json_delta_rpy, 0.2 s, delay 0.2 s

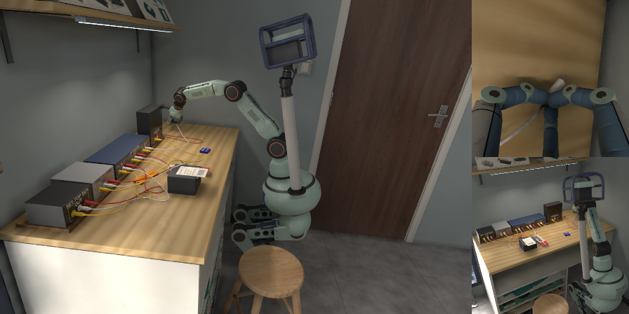R 660 -290 43, 35 -44 -83, -43 -86 28, 1, tips 0 -10 133, 5 3 130, -9 6 133. Base. Camera 155 1435 569, 4 -92 -39, -99 -7 7

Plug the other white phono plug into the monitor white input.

{"arm": {"position": {"x": -15.2, "y": 19.3, "z": 22.5}, "rotation": {"roll": 0.1, "pitch": -1.0, "yaw": 2.7}, "grip": 0.00, "thumb": {"thumb_x": 0.0, "thumb_y": 1.0, "thumb_z": -0.7}, "index": {"index_x": -1.1, "index_y": -0.1, "index_z": -0.8}, "middle": {"middle_x": 0.1, "middle_y": -1.1, "middle_z": -0.7}}}
